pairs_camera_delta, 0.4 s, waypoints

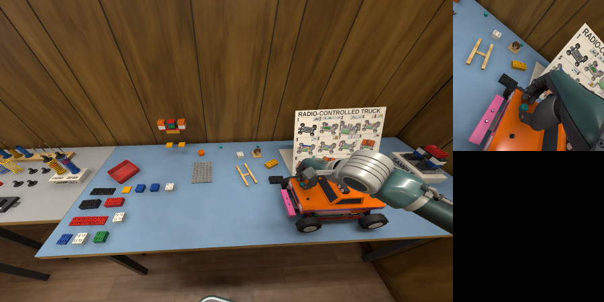R 269 109 529, -1 71 70, -5 -70 71, 18, tips 15 30 125, 24 63 125, 6 63 126, -10 41 64, -22 40 57. Base. Camera 1398, 0 -74 -67

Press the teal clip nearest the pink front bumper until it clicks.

position x=+0 y=-18 z=+9 rotation rx=-5.9 ry=-1.3 rz=+2.0 grip=-1 thumb thumb_x=+0 thumb_y=+1 thumb_z=+0 index index_x=+0 index_y=+0 index_z=+0 middle middle_x=+0 middle_y=-1 middle_z=+0 ring ring_x=+0 ring_y=+0 ring_z=+3 little little_x=+1 little_y=+0 little_z=+2 | base forward=+0 left=+0 turn_left=+0.0
